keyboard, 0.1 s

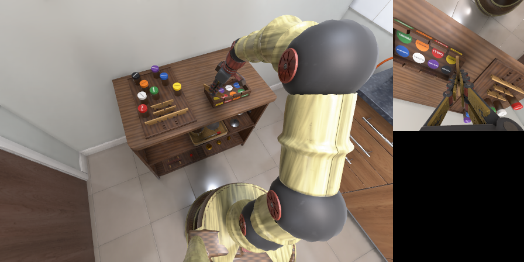R 91 660 595, -26 95 19, -60 0 -80, 5. Camera 1536, 0 88 47, 100 0 0

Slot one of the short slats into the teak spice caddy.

> d13 r1 w8 e4 x5
